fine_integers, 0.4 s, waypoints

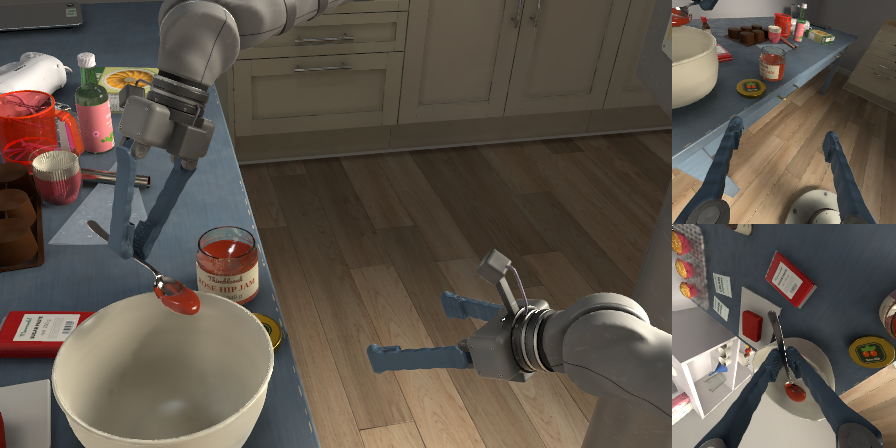R 744 123 175, 30 44 -85, -58 -62 -53, 7. L 411 142 74, 62 -61 -50, -70 -71 0, 124. Camera 550 833 694, -4 -83 -56, -100 2 5
74354,12304,17534,-24221,9260,-1734,704,41055,14185,7360,22476,-9249,13043,12400

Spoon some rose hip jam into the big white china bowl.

72908,18324,15555,-25066,7684,-6663,37,41049,14180,7360,22457,-9245,13061,12400
